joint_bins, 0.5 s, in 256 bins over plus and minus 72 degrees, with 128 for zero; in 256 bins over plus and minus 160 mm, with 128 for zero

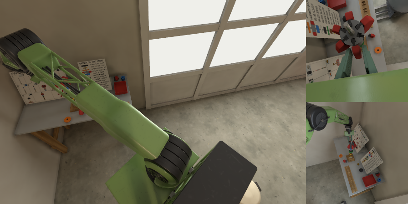R joints -13 68 57 -22 78 -37, 1030 141 307, -25 -44 -86, -86 51 0, 28. Torso joints 873. Base. Camera -7 143 1066, 43 -42 -80, -70 -71 0

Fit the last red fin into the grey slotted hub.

125 120 139 124 122 121 68 128 128 128 128
